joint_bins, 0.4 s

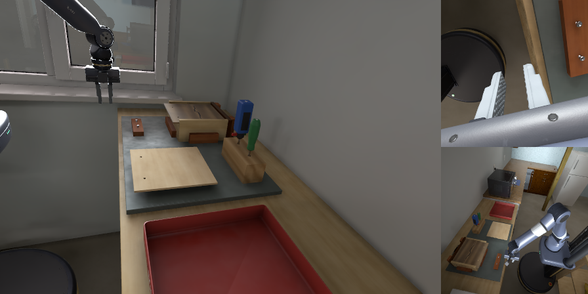R joints -33 38 90 0 50 121, 439 246 133, 1 1 -100, 100 2 1, 25. Torso joints 591. Base. Camera 502 -755 454, 36 82 -44, 93 -34 14

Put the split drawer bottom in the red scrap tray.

132 138 133 147 67 102 62 128 128 128 128
